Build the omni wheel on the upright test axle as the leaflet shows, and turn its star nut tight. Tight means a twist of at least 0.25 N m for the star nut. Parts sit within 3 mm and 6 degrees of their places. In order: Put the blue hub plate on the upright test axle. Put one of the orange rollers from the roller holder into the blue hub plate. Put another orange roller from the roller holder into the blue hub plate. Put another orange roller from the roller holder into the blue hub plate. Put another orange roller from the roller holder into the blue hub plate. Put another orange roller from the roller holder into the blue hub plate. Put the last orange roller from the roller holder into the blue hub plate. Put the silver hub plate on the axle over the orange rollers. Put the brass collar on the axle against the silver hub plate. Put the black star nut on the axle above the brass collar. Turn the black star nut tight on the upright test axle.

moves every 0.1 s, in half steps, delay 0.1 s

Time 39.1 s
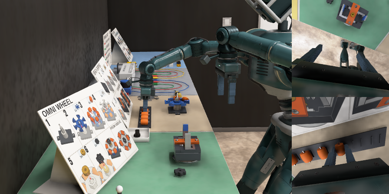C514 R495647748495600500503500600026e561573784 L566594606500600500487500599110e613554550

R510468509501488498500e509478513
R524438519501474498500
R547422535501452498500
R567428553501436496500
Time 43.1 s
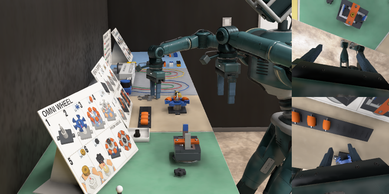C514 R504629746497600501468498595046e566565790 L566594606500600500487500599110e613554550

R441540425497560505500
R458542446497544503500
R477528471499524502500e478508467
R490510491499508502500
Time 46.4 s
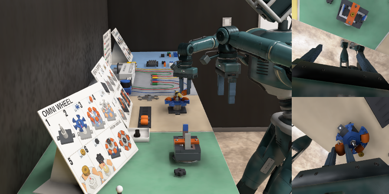C514 R546631759500600500414500551026e600568811 L566594606500600500487500599110e613554550

R504520501
hold
hold
R500506500
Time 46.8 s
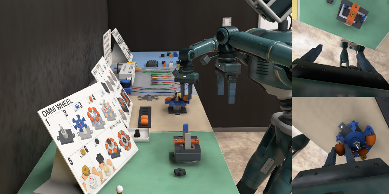C514 R547633759500600500413500550026e600568811 L566594606500600500487500599110e613554550

R500512500500502500500
R499514498
R499512498
R499508498
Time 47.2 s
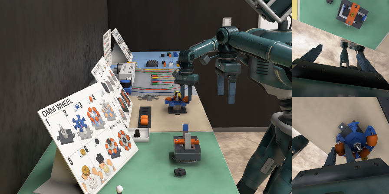C514 R546636759500600500414500551026e599569811 L566594606500600500487500599110e613554550

R499506498
R500514500
R501522502
R501518502
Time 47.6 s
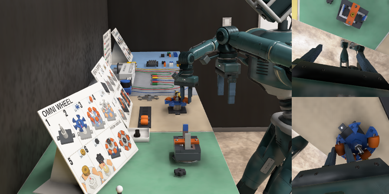C514 R546638759500600500414500551026e599569811 L566594606500600500487500599110e613554550

hold
hold
R500502500500500500500
R500502500500500500515
R500502500500500500511
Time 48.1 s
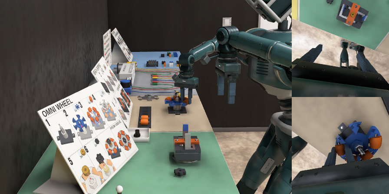C514 R546639759500600500414500551027e599569811 L566594606500600500487500599110e613554550

hold
hold
R500498500
R500470500
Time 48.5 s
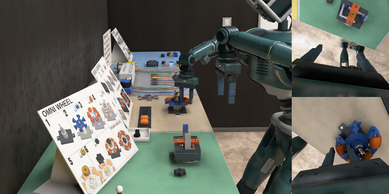C514 R546639759500600500414500551037e599569811 L566594606500600500487500599110e613554550

R497438497500502500500
R479416484500512500500
R459418468500524500509e455476482
R431454447499538502500e420474466
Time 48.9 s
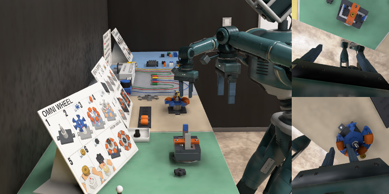C514 R544626757499600500417499556037e595566809 L566594606500600500487500599110e613553550

R410494433499552502500e399478451
R400522424499558502500e391490436
R398528424499558504500e397498427
R400530424498558506500e407502422
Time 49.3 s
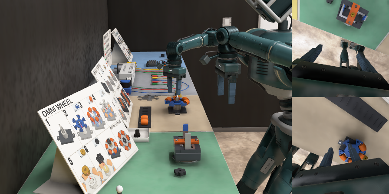C514 R526625743499600500442499582046e574563797 L565594606500600500487500599110e613554550

R398532424497560505500e415504415
R398530424497558505500
R403532427497556503500
R422536442497546503500
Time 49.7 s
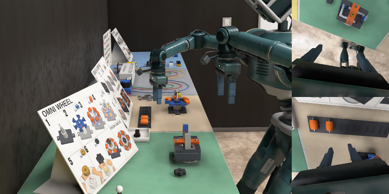C514 R505631727496600500481499598046e557565778 L566594606500600500487500599110e613554550

R444538460499532504500
R470526480499516504500
R489510493499506502500
hold
